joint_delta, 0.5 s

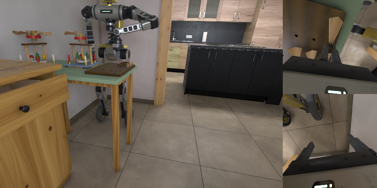R joints -32 16 -30 31 -34 2 -117, -143 -290 469, -7 5 -100, 6 -100 -5, 110. L joints 65 52 -98 123 -119 76 -14, 314 178 842, 0 0 -100, -100 -1 0, 10. Torso joints 465. Base. Camera 1546 650 1032, -91 -19 -36, -22 97 4

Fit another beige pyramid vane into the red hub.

R500501497502501499502500 L652436589551699635477490 B500500500
